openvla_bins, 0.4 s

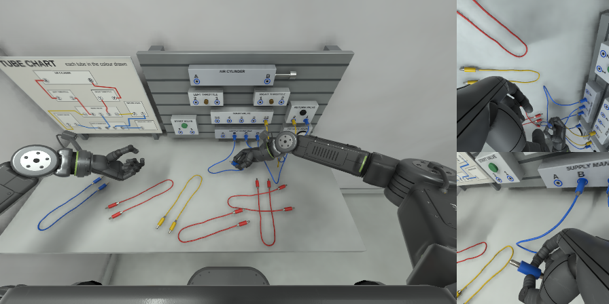R 20 54 612, -73 68 -3, -32 -29 90, 2, tips 15 28 90, 16 48 92, 5 38 53, -9 36 47, -18 35 43. L -245 9 493, 88 -39 27, -7 -66 -75, 15, tips 14 -21 91, 14 -59 92, 5 -37 62, -9 -34 55, -18 -33 50. Base. Head 0 52. Camera 613, 0 -62 -78

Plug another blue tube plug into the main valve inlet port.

130 104 133 76 152 189 0 129 132 127 128 126 127 128 128 128 128 128 128 128 128 128 128 128 128 128 128 128 46 128 128 128 128 128 128 128 128 128 128 128 128 128 128 128 128 128 128 128 128
